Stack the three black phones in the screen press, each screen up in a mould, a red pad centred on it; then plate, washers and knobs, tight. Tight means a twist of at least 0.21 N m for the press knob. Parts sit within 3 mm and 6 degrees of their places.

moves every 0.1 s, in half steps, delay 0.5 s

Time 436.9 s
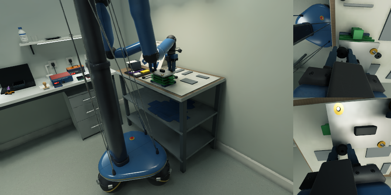C526 R541601568500600500438500578030e502551500 L504601578499600500591500541030e426554570

R500500500500606500500 L500498500500604500500
R500500500500604500500 L500498500500606500500
R500500500500604500500 L500498500500606500500
R500500500500606500500 L500498500500606500500
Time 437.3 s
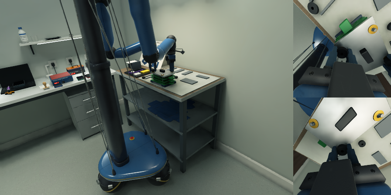C526 R541601568500600500510500600030e502551500 L504601578500600500594500466030e425554570

R500500500500606500500 L500498500500606500500
R500500500500604500500 L500498498500604500500
R500500500500606500500 L500498498500604500500
R500500500500606500500 L500498498500606500500
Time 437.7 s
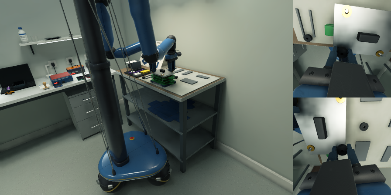C526 R541601568500600500578500563030e501552500 L504601579500600500542500409030e425554570

R500500500500604500500 L500498498500606500500
R500500500500604500500 L500498498500606500500
R500500500500600500510 L500498498500600500510
R500500500500570500508 L498498498500568500508
